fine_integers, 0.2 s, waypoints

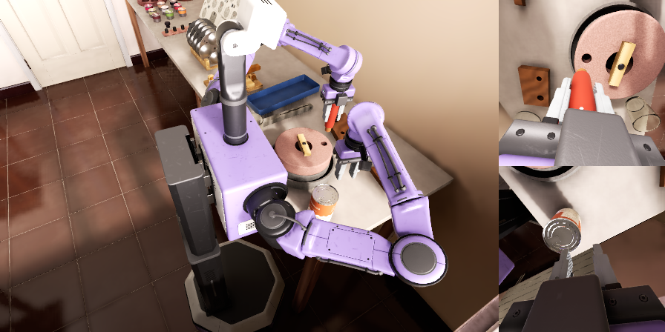R 339 -140 214, 0 0 -100, 98 -21 0, 33. L 434 98 221, 0 0 -100, -98 21 0, 33. Base. Camera -124 -563 886, 23 62 -75, 93 -36 0
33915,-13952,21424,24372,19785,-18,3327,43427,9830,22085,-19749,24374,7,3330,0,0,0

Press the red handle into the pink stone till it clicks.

33966,-13909,21418,24372,19784,-19,3327,42348,8878,21682,-19776,24413,26,2334,2,0,2
